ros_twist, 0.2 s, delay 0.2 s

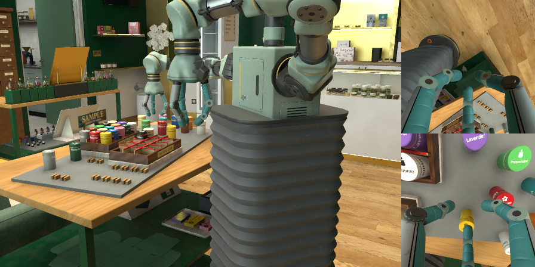R 252 -671 141, 1 0 -100, -91 -42 -1, 51, tips 0 -34 147, 29 17 147, -29 17 147. L 398 253 291, 0 0 -100, 85 53 0, 26, tips 0 21 147, 18 -10 147, -18 -11 147. Base. Camera 685 1097 470, -34 -91 -23, -94 35 0

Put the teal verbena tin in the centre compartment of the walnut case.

right_twist: {linear: {x: -0.114, y: -0.228, z: -0.031}, angular: {x: 0.01, y: 0.03, z: -0.70}}
right_gripper: {position: 0.051}
right_thumb: {thumb_x: 0.000, thumb_y: 0.000, thumb_z: 0.000}
right_index: {index_x: 0.000, index_y: 0.000, index_z: 0.000}
right_middle: {middle_x: 0.000, middle_y: 0.000, middle_z: 0.000}
left_twist: {linear: {x: 0.000, y: 0.000, z: 0.000}, angular: {x: 0.00, y: 0.00, z: 0.00}}
left_gripper: {position: 0.026}
left_thumb: {thumb_x: 0.000, thumb_y: 0.000, thumb_z: 0.000}
left_index: {index_x: 0.000, index_y: 0.000, index_z: 0.000}
left_middle: {middle_x: 0.000, middle_y: 0.000, middle_z: 0.000}
cmd_vel: {linear: {x: 0.000, y: 0.000}, angular: {z: 0.00}}
